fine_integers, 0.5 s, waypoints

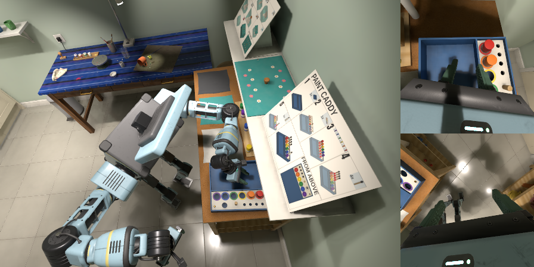R 469 -334 233, 0 0 -100, 0 -100 0, 110. L 605 106 93, 62 17 -77, 24 -97 -2, 43. Base. Camera 672 -261 1127, -35 41 -84, 87 48 -12
46913,-33386,23304,-31411,5,-4,11000,60473,10623,9333,-28450,-3375,-10307,4345,0,0,0

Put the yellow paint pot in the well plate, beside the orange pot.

46909,-33391,23336,-31417,1,-12,11000,52881,29587,9350,-28901,-4939,-7609,4339,2,0,0
